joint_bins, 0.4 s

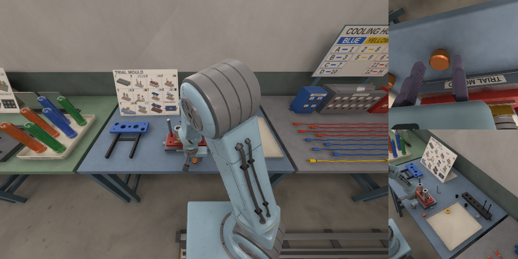R joints -52 24 -22 133 13 30 4, 359 201 29, 0 0 -100, -2 100 0, 44. Torso joints 429. Base. Head 0 47. Camera 20 185 617, 68 0 -73, 0 -100 0

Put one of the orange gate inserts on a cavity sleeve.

132 129 130 130 131 124 125 110 128 128 128 128 128 128
